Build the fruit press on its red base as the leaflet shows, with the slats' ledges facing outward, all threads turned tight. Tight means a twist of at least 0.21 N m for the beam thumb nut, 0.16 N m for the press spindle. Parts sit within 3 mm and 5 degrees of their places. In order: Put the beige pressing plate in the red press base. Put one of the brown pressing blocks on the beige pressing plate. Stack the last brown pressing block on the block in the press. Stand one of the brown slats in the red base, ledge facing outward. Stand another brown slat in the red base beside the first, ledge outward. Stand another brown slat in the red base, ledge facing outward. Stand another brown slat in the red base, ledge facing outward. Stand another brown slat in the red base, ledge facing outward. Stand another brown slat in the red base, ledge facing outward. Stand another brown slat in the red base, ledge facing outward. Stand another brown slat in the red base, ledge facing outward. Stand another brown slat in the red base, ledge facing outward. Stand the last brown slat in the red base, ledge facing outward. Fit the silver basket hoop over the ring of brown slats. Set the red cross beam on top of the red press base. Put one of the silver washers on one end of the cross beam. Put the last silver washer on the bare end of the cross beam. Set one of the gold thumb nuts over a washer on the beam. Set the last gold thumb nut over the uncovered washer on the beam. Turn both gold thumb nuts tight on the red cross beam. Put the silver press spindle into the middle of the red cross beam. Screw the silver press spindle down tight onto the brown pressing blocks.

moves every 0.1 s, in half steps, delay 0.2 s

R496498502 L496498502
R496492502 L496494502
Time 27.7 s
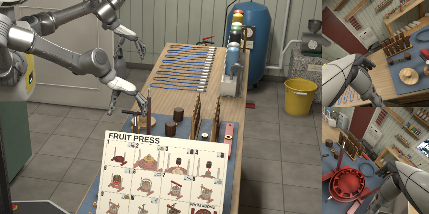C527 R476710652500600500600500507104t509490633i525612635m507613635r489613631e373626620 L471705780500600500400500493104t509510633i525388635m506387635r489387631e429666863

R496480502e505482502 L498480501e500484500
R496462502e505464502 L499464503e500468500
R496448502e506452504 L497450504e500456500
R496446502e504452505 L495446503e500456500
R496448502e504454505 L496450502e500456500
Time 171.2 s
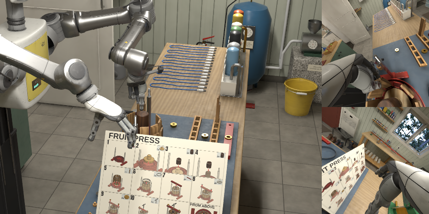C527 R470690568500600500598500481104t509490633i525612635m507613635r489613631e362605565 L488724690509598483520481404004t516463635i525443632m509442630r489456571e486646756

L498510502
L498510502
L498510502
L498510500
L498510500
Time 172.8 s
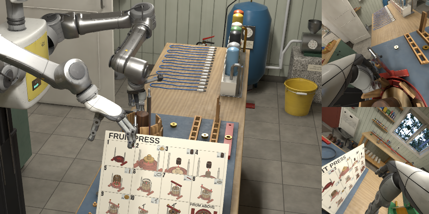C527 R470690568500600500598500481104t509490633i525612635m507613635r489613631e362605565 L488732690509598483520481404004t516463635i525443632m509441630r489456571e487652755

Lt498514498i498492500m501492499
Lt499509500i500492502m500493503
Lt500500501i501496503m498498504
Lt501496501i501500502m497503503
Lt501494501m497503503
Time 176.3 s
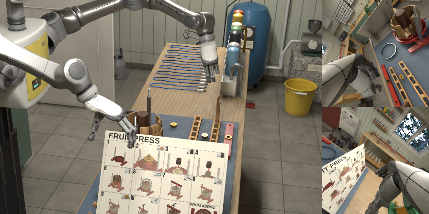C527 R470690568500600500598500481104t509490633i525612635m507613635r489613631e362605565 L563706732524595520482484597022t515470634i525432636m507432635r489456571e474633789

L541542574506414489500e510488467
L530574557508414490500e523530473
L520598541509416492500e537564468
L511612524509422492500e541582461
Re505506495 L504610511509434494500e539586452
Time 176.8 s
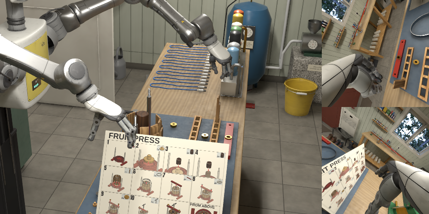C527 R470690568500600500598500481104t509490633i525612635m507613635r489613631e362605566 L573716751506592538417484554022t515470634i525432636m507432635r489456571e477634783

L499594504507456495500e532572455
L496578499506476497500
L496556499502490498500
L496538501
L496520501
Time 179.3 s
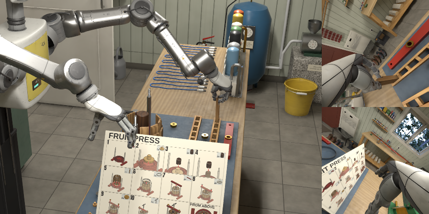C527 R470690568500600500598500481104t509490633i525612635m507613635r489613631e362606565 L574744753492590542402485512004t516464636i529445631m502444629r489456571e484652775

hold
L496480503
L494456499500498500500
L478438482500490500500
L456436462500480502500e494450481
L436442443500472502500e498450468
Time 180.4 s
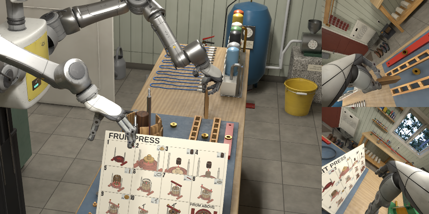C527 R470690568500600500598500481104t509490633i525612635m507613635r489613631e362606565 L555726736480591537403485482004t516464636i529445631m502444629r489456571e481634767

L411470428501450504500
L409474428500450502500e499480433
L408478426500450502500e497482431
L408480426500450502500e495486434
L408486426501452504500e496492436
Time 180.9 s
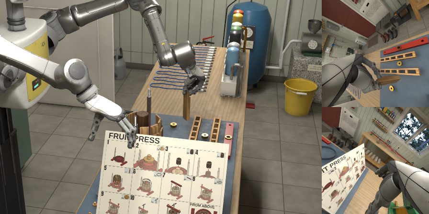C527 R470690568500600500598500481104t509490633i525612635m507613635r489613631e362605565 L532719716465591524420484442004t516464636i529445631m502444629r489456571e480627753

L410488426499456504500e494492438
L415496431498460502500
L423502438500466502500
L435512448500474502500
L449518457498480502500
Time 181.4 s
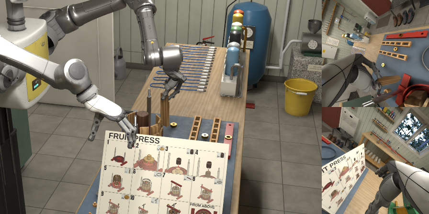C527 R470690568500600500598500481104t509490633i525612635m507613635r489613631e362605565 L509717697458590508449483416004t516464636i529445631m502444629r489456571e478624739

L468524474498488502500
L484524489500492502500
hold
L496504503
L498498502
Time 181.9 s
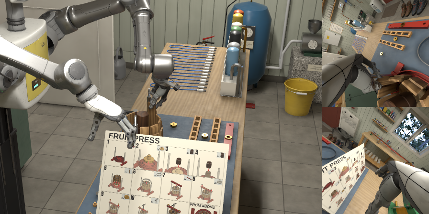C527 R470690568500600500598500481104t509490633i525612635m507613635r489613631e362605565 L500723688456590503460483410004t516464636i529445631m502444629r489456571e479627733

hold
hold
L498502502500502500500
L498506502500502502500
L498506502
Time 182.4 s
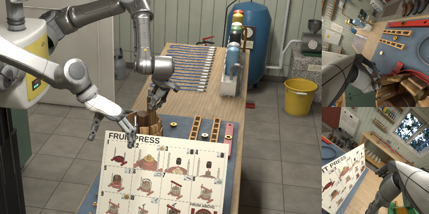C527 R470690568500600500598500481104t509490633i525612635m507613635r489613631e362605565 L500723688456590503460483410004t516464636i529445631m502444629r489456571e479627733

L498506502
L498508502
L498508502
L498510502
L496510503
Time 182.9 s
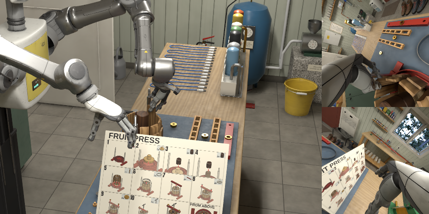C527 R470690568500600500598500481104t509490633i525612635m507613635r489613631e362605565 L500725688455589503460483410004t516464636i529445631m502444629r489456571e479629733

L496510503
L496510501
L498510500
L498510502
L498510502
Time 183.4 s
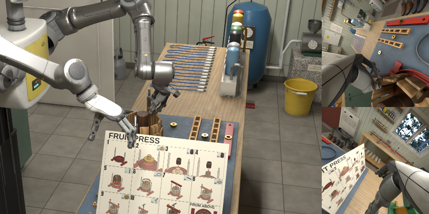C527 R470690568500600500598500481104t509490633i525612635m507613635r489613631e362605565 L500728688455589503460483410004t516464636i529445631m502444629r489456571e480631732

L496510503
L498510502
L498510502
L498506502
hold
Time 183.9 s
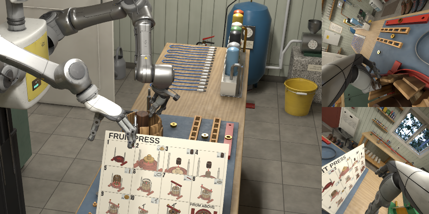C527 R470690568500600500598500481104t509490633i525612635m507613635r489613631e362605565 L500731688455589503460483410004t516464636i529445631m502444629r489456571e481633731

hold
Lt504481494i500498500m498495503
Lt498514498i500492500m499487504
Lt498511497i500492500m500487504
Lt498512497i499492500m501487503
Lt499508499i499490503m502494502
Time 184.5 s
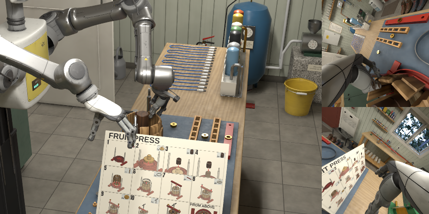C527 R470690568500600500598500481104t509490633i525612635m507613635r489613631e362605565 L500732688455589503460483410012t516466635i529440631m501436632r489456571e481633731

Lt500500501i497496503m503500502
Lt500496502i497501502m503504501
Lt501494501i497502501m503504500
Lt501495500i499500501
Li499499502
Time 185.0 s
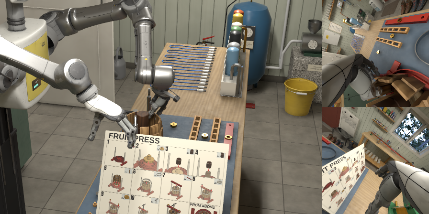C527 R470690568500600500598500481104t509490633i525612635m507613635r489613631e362605565 L500732688455589503460483410026t515474634i526433634m505430635r489456571e481633731

hold
hold
hold
hold
hold
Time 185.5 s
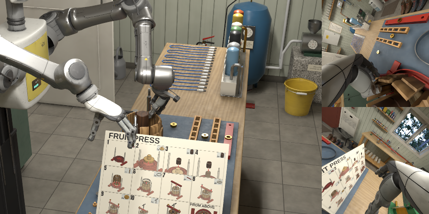C527 R470690568500600500598500481104t509490633i525612635m507613635r489613631e362605565 L500732688455589503460483410022t515470634i525432636m506431635r489456571e481633731

L499500504
hold
hold
hold
hold
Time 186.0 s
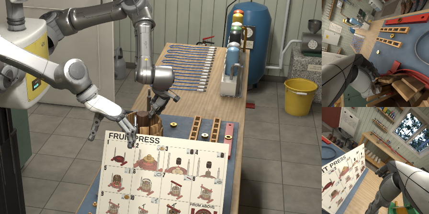C527 R470690568500600500598500481104t509490633i525612635m507613635r489613631e362605565 L500732688455589503460483410022t515470634i525432636m506431635r489456571e481633731

hold
hold
hold
L496474503i501497499m501498500
L499448504500506498500e488466502
L510424508501526496500e481448506
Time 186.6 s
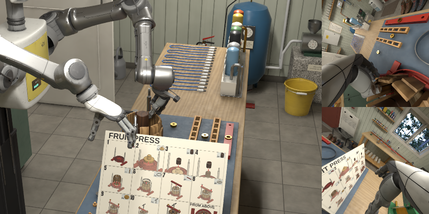C527 R470690568500600500598500481104t509490633i525612635m507613635r489613631e362605565 L500730688455589503460483410022t515470634i525432636m506431635r489456571e480632732

L521416512501548494500i500499500
L547444521498568492500
L571484529498582490500
L583514527496588489500
L579526519494590489500e511514559
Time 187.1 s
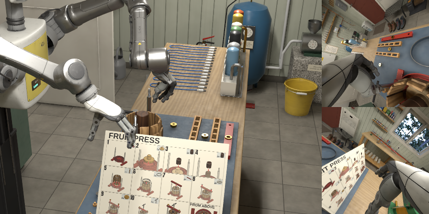C527 R469690568500600500598500481104t509490633i525612635m507613635r489613631e362605565 L510716692467592522422486439024t515470634i526429635m507429635r489456571e477622739

L574530512492590489500e511518565
L566532505490590490500e513530575
L560536496486590492500e515544579
L557544489487590494500e516554572
L547556481485590497500e517566564
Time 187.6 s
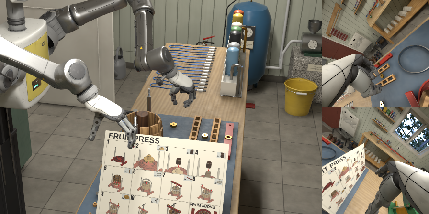C527 R470690568500600500598500481104t509490633i525612635m507613635r489613631e362606565 L531723694497595531402492515024t515470634i526429635m507429635r489456571e480627756

L533570473485590499500e516572552
L514582469484590501500
L500592467484586503500
L488600472487574505500
L483604477491556504500
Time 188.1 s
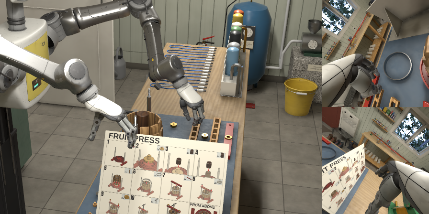C527 R470690568500600500598500481104t509490633i525612635m507613635r489613631e362606565 L539742686515598514443497582024t515470634i526429635m507429635r489456571e484644767

L485594485494532501500
L490580492496512501500
L494558499
L496540503
L496520503
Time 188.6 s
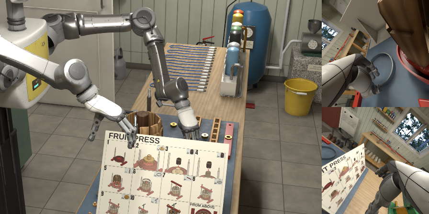C527 R470690568500600500598500481104t509490633i525612635m507613635r489613631e362606565 L537764681516598506468500595024t515470634i526429635m507429635r489456571e487662765

hold
hold
hold
L498508502t500499500m500501500
L497518505t500497500
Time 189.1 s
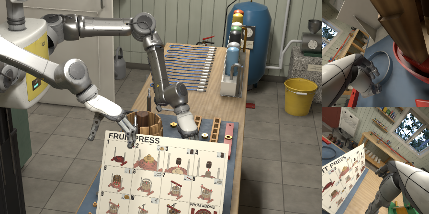C527 R470690568500600500598500481104t509490633i525612635m507613635r489613631e362606565 L537767681516598506467500595024t515470634i526429635m507429635r489456571e487666765

L496524503t501489497i499504499m500504498r500500498
L496522503t500499500i500499500m500499500r500500501
L498518500t500494498i500503499m500503499r500500499
L498512502t499505502i501498501m500498502r500500501
Lt500499500i500500501m500501500
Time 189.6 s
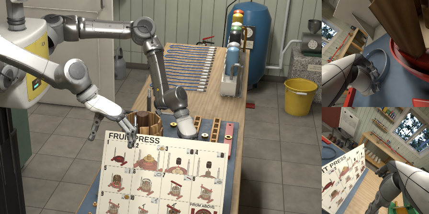C527 R470690568500600500598500481104t509490633i525612635m507613635r489613631e362605565 L537772681516598506467500595018t516465633i525430635m507431634r489456571e487671765

Lt500493498i499503499m500503499r500500498
L498498502t499503500i500501500m500499500r500500501
Lt499505501
Lt500499502i500508500m500508501
Lt504476494i498516494m499515492
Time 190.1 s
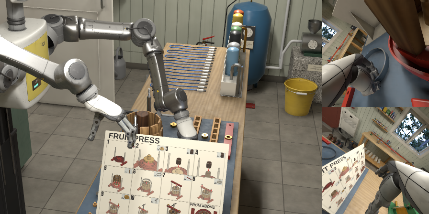C527 R470690568500600500598500481104t509490633i525612635m507613635r489613631e362605565 L537773681516598506467500595018t516465633i526432635m507431635r489456571e487672765

Li498516494m499516492
Li497514493m499515491
Lt505473488i497515492m499514491
Lt506470485
Lt507469485i498513493
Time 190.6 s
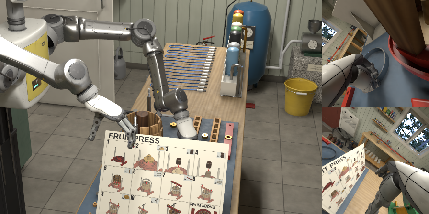C527 R470690568500600500598500481104t509490633i525612635m507613635r489613631e362605565 L537773681516598506467500595000t518456633i524443632m508442631r489456572e487672765

hold
hold
Lm497514491
hold
hold
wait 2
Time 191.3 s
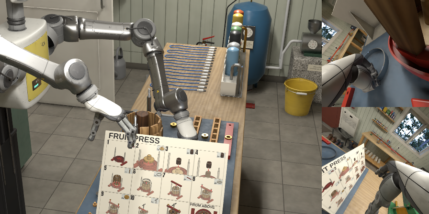C527 R470690568500600500598500481104t509490633i525612635m507613635r489613631e362605565 L537773681516598506467500595000t518455633i523442632m505442631r489456572e487672765

hold
L498496502
hold
hold
hold
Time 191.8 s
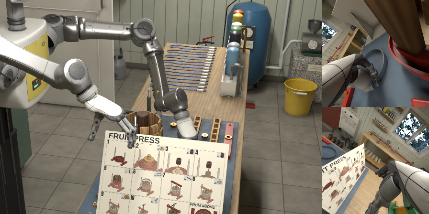C527 R470690568500600500598500481104t509490633i525612635m507613635r489613631e362605565 L537773681516598506467500595000t518454633i523442632m505442631r489456572e487672765

L498484500
L498468500
L500452498
L499442494
L500430492
L502424491
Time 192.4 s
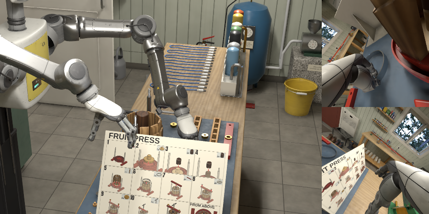C527 R470690568500600500598500481104t509490633i525612635m507613635r489613631e362605565 L537766680516598506467500595000t518454633i523441632m505442631r489456572e487664765

L501426494
L499432496
L498440500
L498448502
L496462503
